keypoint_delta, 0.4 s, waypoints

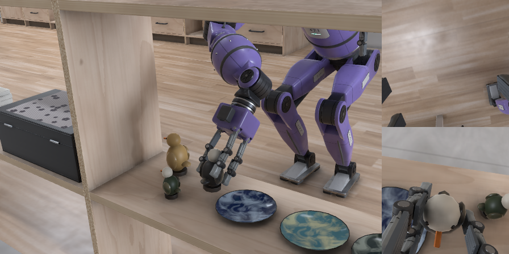R 22 528 1004, -49 71 -51, -72 -1 69, 49. L 477 302 1111, 0 100 0, -78 0 62, 128. Camera 615, -2 38 92, 100 6 0

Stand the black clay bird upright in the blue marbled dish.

R520499486543500493540501450 L500500500
